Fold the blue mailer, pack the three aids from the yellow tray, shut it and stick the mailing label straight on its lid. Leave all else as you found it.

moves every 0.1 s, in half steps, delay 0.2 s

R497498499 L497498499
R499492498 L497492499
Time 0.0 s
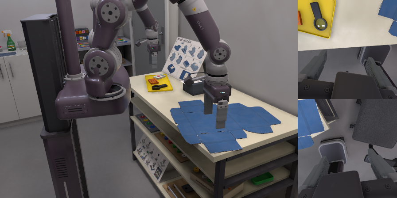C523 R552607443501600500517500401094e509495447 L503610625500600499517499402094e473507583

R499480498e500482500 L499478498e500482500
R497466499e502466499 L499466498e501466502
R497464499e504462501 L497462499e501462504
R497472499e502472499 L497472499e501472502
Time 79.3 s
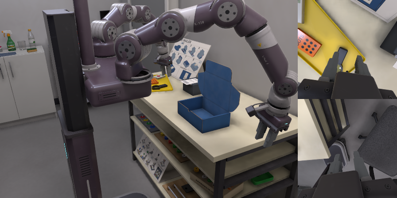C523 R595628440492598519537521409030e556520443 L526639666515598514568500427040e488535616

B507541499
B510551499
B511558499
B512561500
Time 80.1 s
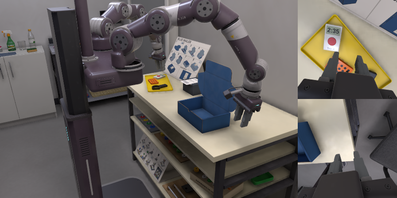C523 R586628478492598519537521409030e548520478 L517639704515598514568500427040e480535651

B504521500
hold
hold
hold
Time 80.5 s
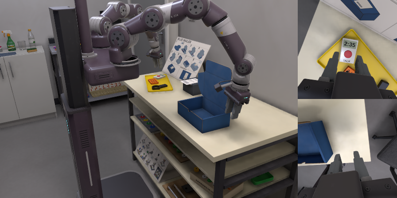C523 R582627491492598519537520409030e544520493 L514639717515598514568500427040e476535666

hold
hold
hold
hold
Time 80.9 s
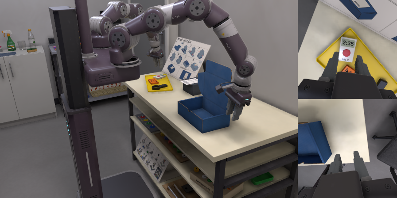C523 R583628490492598519537521409030e544520493 L514639716515598514568500427040e476535666

hold
L501520497499500503529
L504544499495498504500
L504558499495498504500
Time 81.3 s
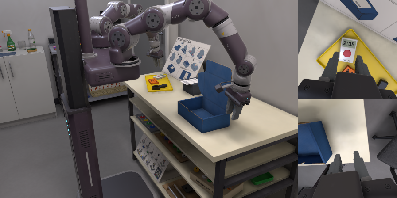C523 R583628490492598519537521409030e544520493 L514639716515598514568500427040e476535667

L503558501495498504500
L500548500
L499536498
L499532498
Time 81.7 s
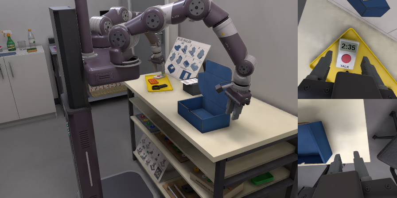C523 R583628490492598519537521409030e544520493 L515651716511599510569500428069e478547668

L497528499
L498518501
hold
hold
